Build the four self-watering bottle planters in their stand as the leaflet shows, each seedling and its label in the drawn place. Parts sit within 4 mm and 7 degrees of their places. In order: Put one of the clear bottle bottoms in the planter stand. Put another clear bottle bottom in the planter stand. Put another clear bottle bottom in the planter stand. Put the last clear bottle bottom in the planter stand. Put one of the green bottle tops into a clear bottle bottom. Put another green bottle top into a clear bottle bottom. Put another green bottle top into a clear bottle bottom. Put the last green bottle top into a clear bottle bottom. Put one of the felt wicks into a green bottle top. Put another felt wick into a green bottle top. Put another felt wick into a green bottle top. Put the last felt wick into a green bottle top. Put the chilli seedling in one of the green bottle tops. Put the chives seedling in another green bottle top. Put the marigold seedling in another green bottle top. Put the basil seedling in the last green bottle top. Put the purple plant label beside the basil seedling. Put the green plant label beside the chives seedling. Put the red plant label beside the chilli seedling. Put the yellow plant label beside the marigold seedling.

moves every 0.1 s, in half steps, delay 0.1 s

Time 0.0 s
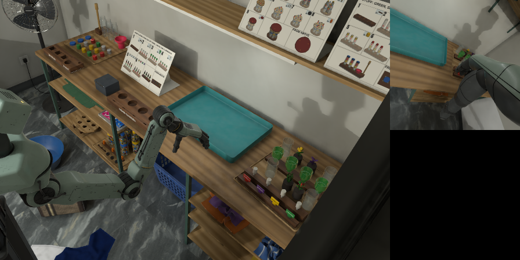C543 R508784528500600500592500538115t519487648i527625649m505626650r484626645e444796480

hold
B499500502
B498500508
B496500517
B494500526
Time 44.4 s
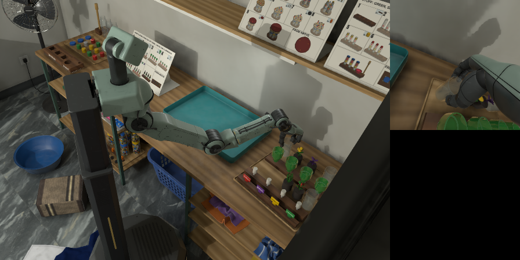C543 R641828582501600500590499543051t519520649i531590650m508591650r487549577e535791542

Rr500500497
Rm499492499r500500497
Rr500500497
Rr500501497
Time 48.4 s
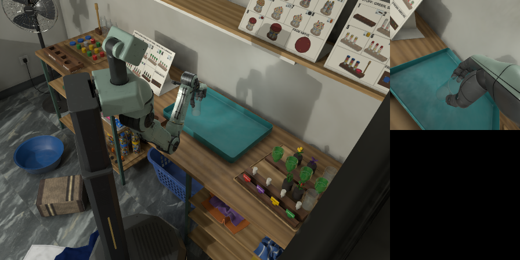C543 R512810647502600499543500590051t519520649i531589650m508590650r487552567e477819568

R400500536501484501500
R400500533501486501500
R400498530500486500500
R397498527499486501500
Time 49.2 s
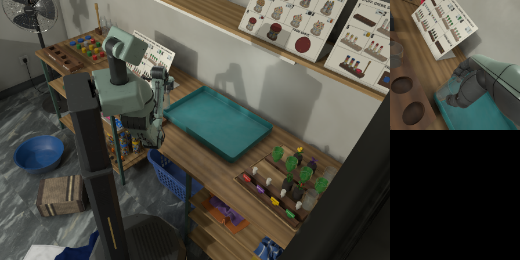C543 R466810659502600499521500598051t519520649i531589650m508590650r487552567e457818574

R395512501500486500500
R400520497500486500500
R421522497500488503500
R445518496500492503500
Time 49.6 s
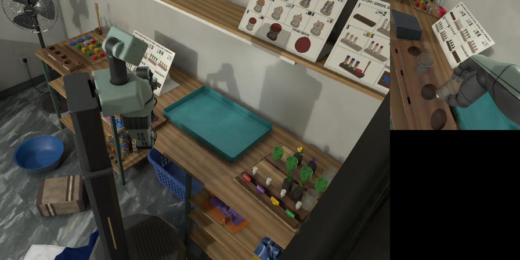C543 R443814659502600499511500599051t519520649i531589650m508590650r487552567e448820571

R472510496
hold
R500500500
hold
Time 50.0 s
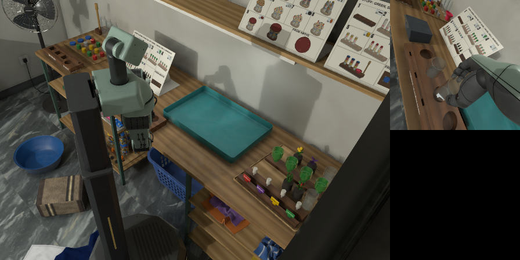C543 R438816659502600499509500600051t519520649i531589650m508590650r487552567e447820570

hold
hold
hold
R500512500501498501500
R499524499
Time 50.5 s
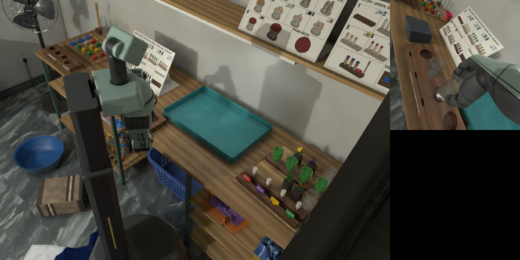C543 R438816659501600500509500600051t519520649i531589650m508590650r487552567e447821569

R500530500501500501500
R500530500
R501528499
R500524500
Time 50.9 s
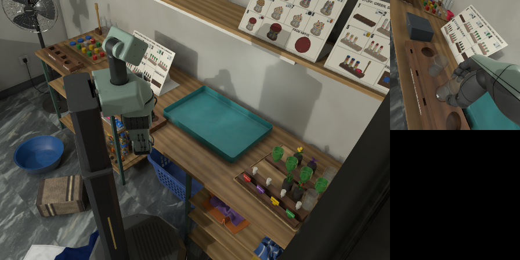C543 R438823659500600500508500600051t519520649i531589650m508590650r487552567e448823565

R500514500
hold
hold
Rt500510499i500496499m500495499
Rt500503500i500499500m500498500
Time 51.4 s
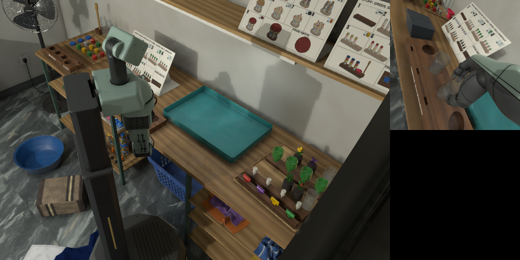C543 R438825659500600500508500600051t519520649i531589650m508590650r487552567e448824563

Rt500499500i500501500m500501500
hold
Rt500499500i500501500m500501500
Ri500501500m500501500
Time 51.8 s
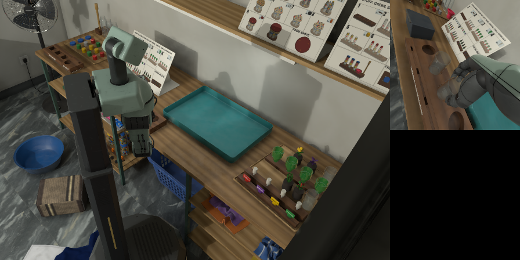C543 R438825659500600500508500600054t519518649i531591650m508592650r487552567e448824563

Rt500497500i500503500m500503500
Rt500494500i500507500m500506500r500499504
Ri500507500m500506500r500497507
Rt501497500r500497508
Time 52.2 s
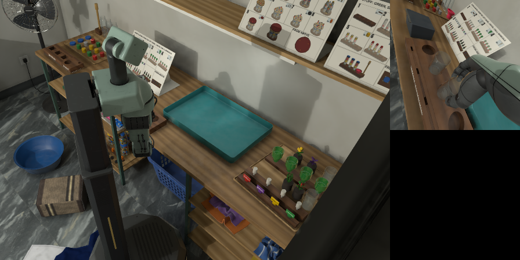C543 R438825659500600500508500600060t519516649i531594650m508595650r487551568e448824564

R500496500t501501500i500501500m500501500r500498507
R501470499t500498500i500503500m500503500r500500505
R509446495t500498500r500500504
R545456481500506500500
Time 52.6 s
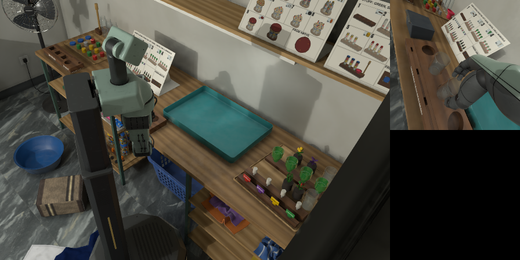C543 R438820659500600501508499600068t519512649i531600650m508600650r487549578e448822567

R582478468499512501500
R599492460499514501500
R604500459499514499500
R602506457499514499500
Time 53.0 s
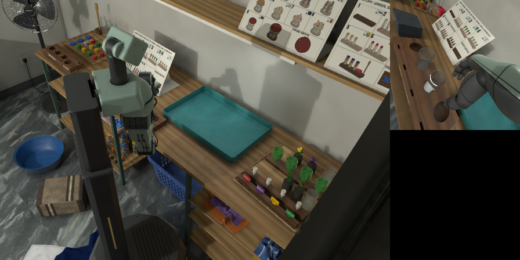C543 R456816652500600501517499599071t519511649i531601650m508601650r487548580e456824564

R599506457499514499500
R601506456499514499500
R601504456499514499500
R599504454499514499500
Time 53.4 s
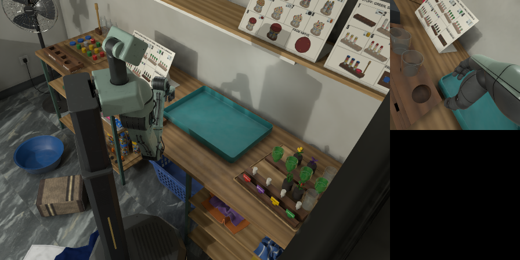C543 R479817642500600501527499596071t519511649i531601650m508601650r487548580e464826558

R597504454500514500500
R597502452499514499500
R595500450499514499500
R594500449499514499500
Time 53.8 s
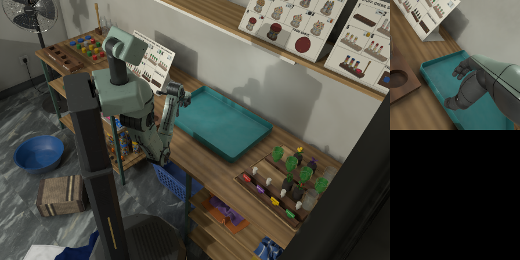C543 R501817632500600501537500593071t519511649i531601650m508601650r487548580e472827552

R596500447499514499500
R594500446499514499500
R593500444499516499500
R591498443499516499500
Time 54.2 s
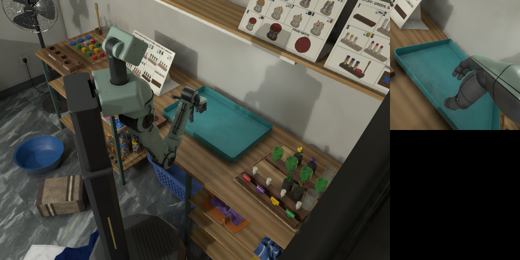C543 R522817620500600500547500588071t519511649i531601650m508601650r487548580e479827548

R590498441500514500500
R590498439499514499500
R589496437499514499500
R586496437499514499500
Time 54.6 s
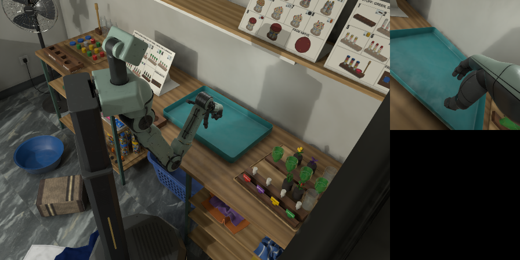C543 R542817607500600500557500582071t519511649i531601650m508601650r487548580e488825544

R587496436500514497500
R586494434500514497500
R585494433499514499500
R583494431499514499500
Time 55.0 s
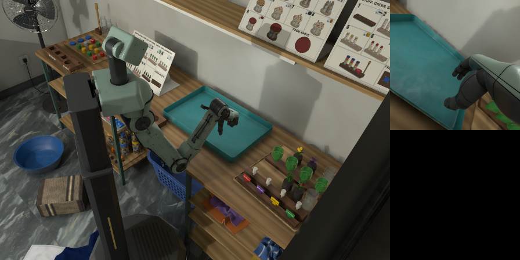C543 R560816594500600501564500577071t519511649i531601650m508601650r487548580e494824540

R575494434499514499500
R544494459
R513498488
hold
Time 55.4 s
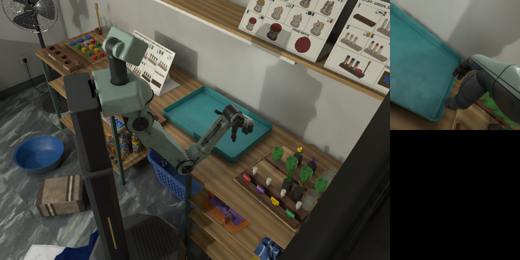C543 R575815581500600500570500571071t519511649i531601650m508601650r487548580e502821536

hold
R499500501500502500500
R506500495
R535496467500506500500
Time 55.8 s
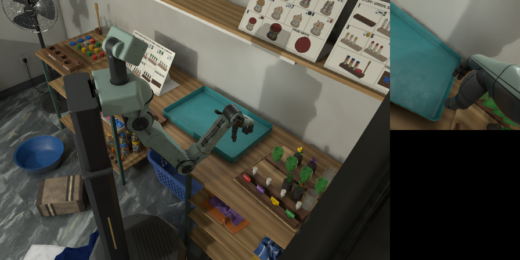C543 R575815581500600500571500570071t519511649i531601650m508601650r487548580e502821536

R565492440500512500500
R579492427500514500500
R579492424501514499500
R575494422500514500500
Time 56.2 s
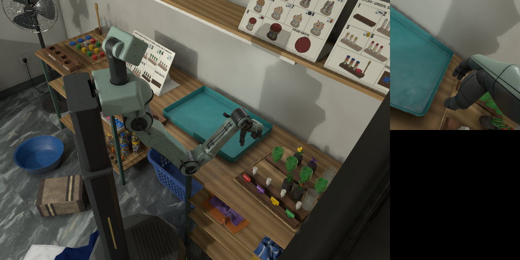C543 R587814570500600500576500565071t519511649i531601650m508601650r487548580e509817532

R575494422499514499500
R575492422500514497500
R574492421499514499500
R573494419499514499500
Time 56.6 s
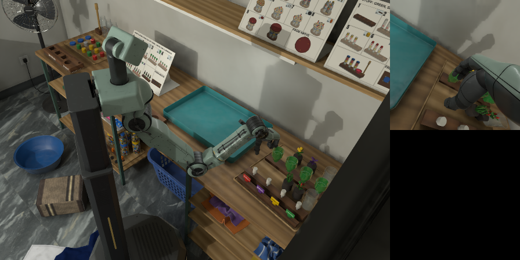C543 R607812551499600501583500556071t519511649i531601650m508601650r487548580e521810523

R573496419500514497500
R570496419500514497500
R570498419499514499500
R570500416499514499500
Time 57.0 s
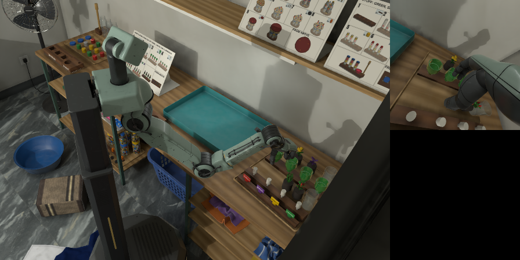C543 R623811532499600501588500547071t519511649i531601650m508601650r487548580e529801515

R569502415499514499500
R567504416500514497500
R566504415499514496500
R564506413497514497500
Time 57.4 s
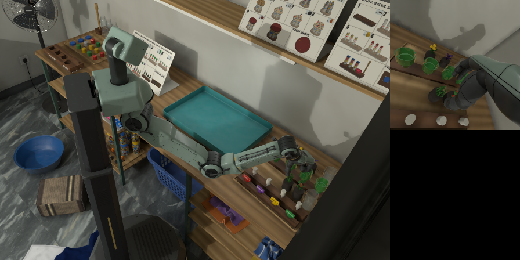C543 R638812514499600501593501537071t519511649i531601650m508601650r487548580e537791506

R560506417499514499500
R549506433500512497500
R536504450499510496500
R518502475
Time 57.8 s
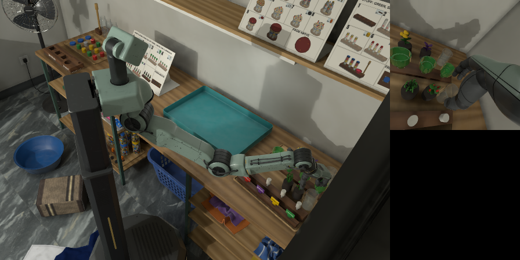C543 R651813497499600501596501528071t519511649i531601650m508601650r487548580e543779500

R506500495
hold
hold
hold
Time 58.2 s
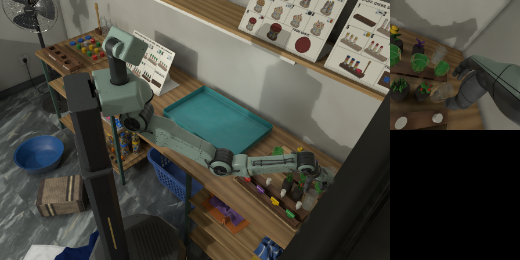C543 R652814495500600500596500527071t519511649i531601650m508601650r487548580e543779499

hold
hold
R498518504
R497536506
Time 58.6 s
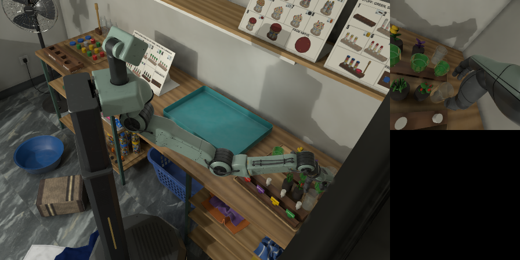C543 R652815495500600500596499527071t519511649i531601650m508601650r487548580e543780500

R498546504
R500548503t500501500i500499500m500498500
R499546501499500501500t500505500i500496500m500495500
R500534500t500508500i500492500m500491500
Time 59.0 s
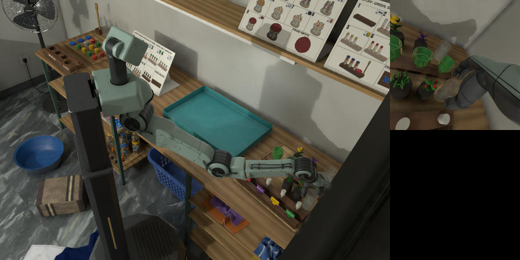C543 R652825496500600500596500527070t519511649i531601650m508600650r487548580e541782500

R500516500t500511500i500490500m500489500
Rt500509500i500495500m500495500
Rt500503500i500495500
Rt500501499i500498499m500497499
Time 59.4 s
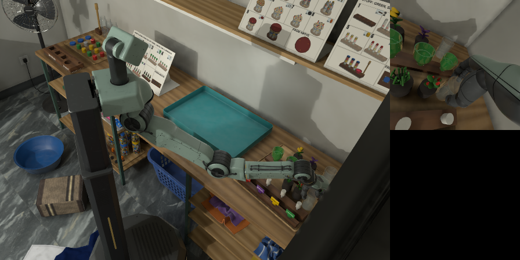C543 R652828496500600500596500527053t520520649i531592650m508593650r487548580e541783500

Rt500505499i499496499m500494498r500500498
Rt501511498i499495499m500493498r500500496
R500500500t501513499
Rt501514499i500494500m500493499r500500496
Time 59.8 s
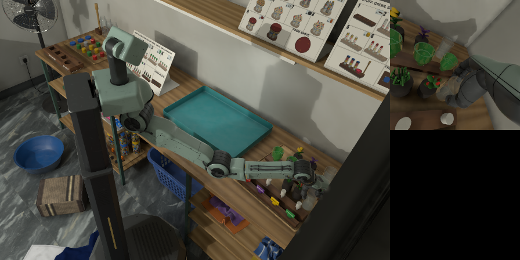C543 R652828496500600500596500527051t520520649i531590650m508591650r487548576e541783500

Rr500500497
Rt500513498r500500497
Ri499494499m500492498r500501497
hold
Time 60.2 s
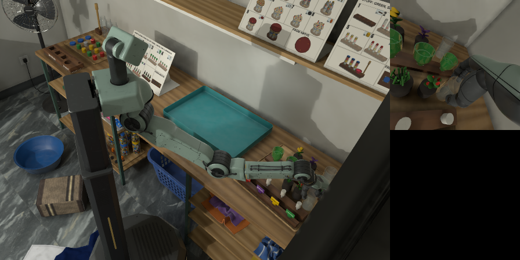C543 R652828496500600500596500527051t519520649i531590650m508591650r487549572e541783500

R500496500r500501497
R501480501
R504458502t501513498r500501497
R514434506
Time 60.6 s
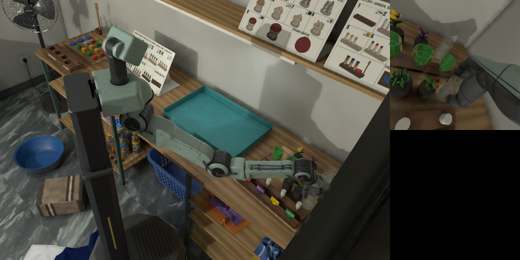C543 R652825496500600500596500527051t519520649i531590650m508590650r487550570e541783500

R524418511
R526410519r500501499
R523410528
R507416543
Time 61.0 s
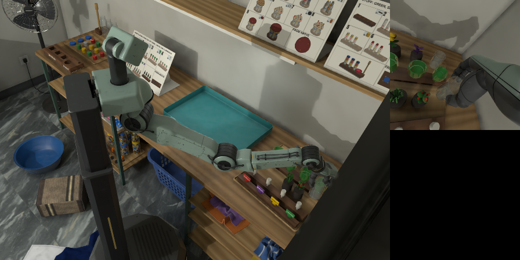C543 R657804500500600500596500527051t519520649i531590650m508590650r487551567e548769502

R488426555
R469446564
R456466568
R445486570501498501500
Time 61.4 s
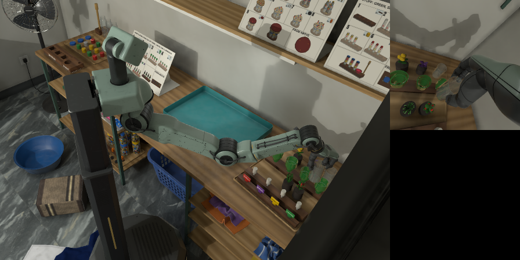C543 R652791513501600499596500527051t519520649i531590650m508590650r487551567e547773509

R435496571
R440502561
R450504549500498503500
R469504528
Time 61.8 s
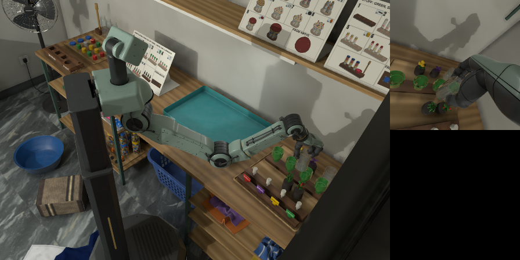C543 R640791526501600500596499527051t519520649i531590650m508590650r487551567e543783515

hold
hold
hold
R492496529
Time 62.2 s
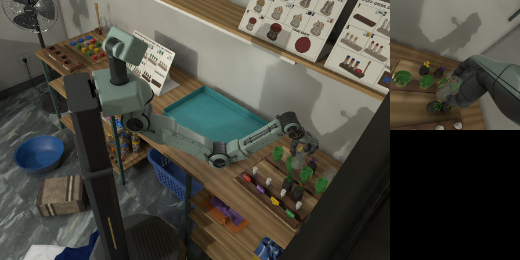C543 R637791528500600500596500528051t519520649i531590650m508590650r487551567e541786516

R483492562500498500500
R478488588
R475486602500498500500
R473486606
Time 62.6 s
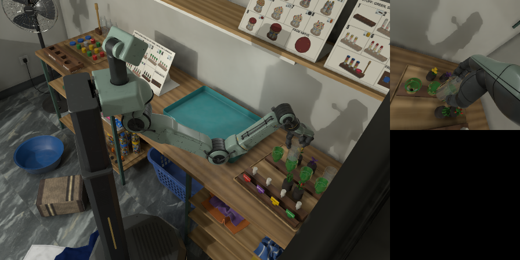C543 R633789546500600500596500529051t519520649i531590650m508590650r487551567e540787526

R472486605501498501500
R472486605
R473486601500498500500
R475488583
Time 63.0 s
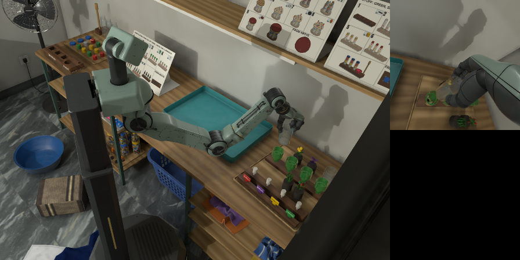C543 R626786569500600500595500530051t519520649i531590650m508590650r487551567e538787540

R481492559
R490496531
hold
hold
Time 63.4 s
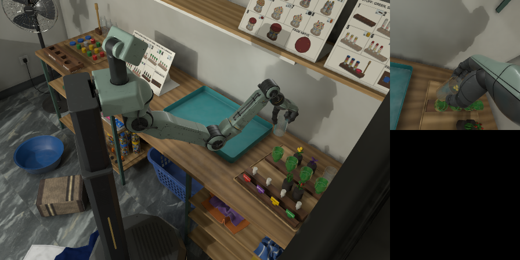C543 R624784577500600500595500531051t519520649i531590650m508590650r487551567e537786545

hold
hold
hold
R500502500e497496500
Re494494500
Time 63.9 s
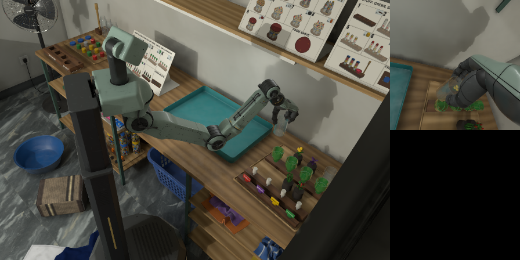C543 R624785577500600500595500531051t519520649i531590650m508590650r487551567e537786544

Re493492498
Re492492497
Re490488498
Re489486497
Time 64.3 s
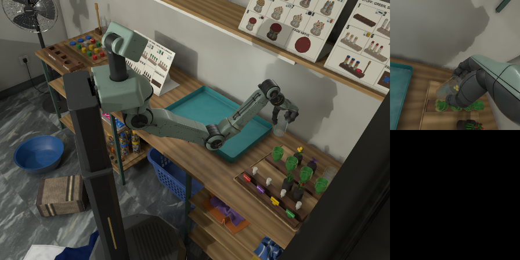C543 R624785577500600500595500531051t519520649i531590650m508590650r487551567e535784544

Re486484497
Rt502513498e485484495
Re485482495
Re485480495
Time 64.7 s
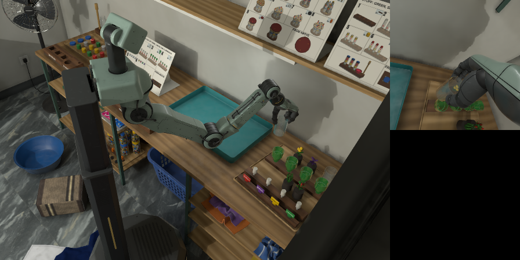C543 R624785577500600500595500531051t520520649i531590650m508590650r487551567e533781543

Re485480495
Re485480495
Re485478495
Re485476495
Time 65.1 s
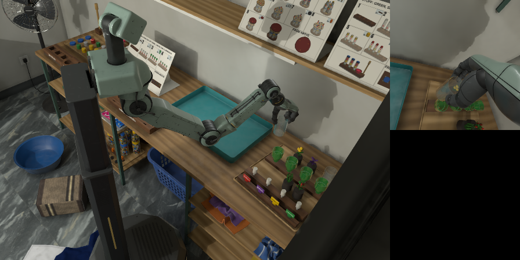C543 R624785577500600500595500531051t520520649i531590650m508590650r487551567e528775542

Re485476495
Re486478497
Re489480497
Re490482498
